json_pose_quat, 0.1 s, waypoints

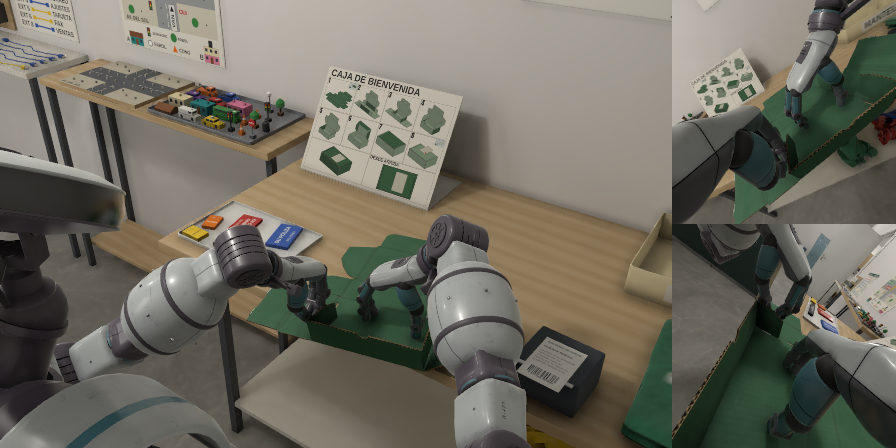R 809 -29 22, 2 0 -100, -3 100 0, 85, tips 20 5 153, 30 112 154, 7 108 154. L 701 88 54, 11 -4 -99, -99 -6 -11, 0, tips 15 -55 149, 29 -66 151, 6 -71 152. Base. Camera -97 -578 898, 68 51 -52, 60 -80 -1
{"right": {"position": [0.809, -0.029, 0.022], "rotation": [0.011, -0.017, 1.000, 0.002], "gripper": 0.085, "thumb": [0.020, 0.005, 0.153], "index": [0.030, 0.112, 0.154], "middle": [0.007, 0.108, 0.154]}, "left": {"position": [0.701, 0.088, 0.054], "rotation": [0.025, -0.726, 0.685, -0.055], "gripper": 0.000, "thumb": [0.015, -0.055, 0.149], "index": [0.029, -0.066, 0.151], "middle": [0.006, -0.071, 0.152]}, "base": [0.000, 0.000, 0.000]}

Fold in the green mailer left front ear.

{"right": {"position": [0.809, -0.030, 0.008], "rotation": [0.008, -0.012, 1.000, 0.000], "gripper": 0.070, "thumb": [0.022, 0.011, 0.154], "index": [0.030, 0.106, 0.155], "middle": [0.006, 0.108, 0.155]}, "left": {"position": [0.704, 0.095, 0.055], "rotation": [0.034, -0.724, 0.687, -0.051], "thumb": [0.016, -0.052, 0.149], "index": [0.029, -0.068, 0.152]}, "base": [0.001, 0.000, 0.000]}
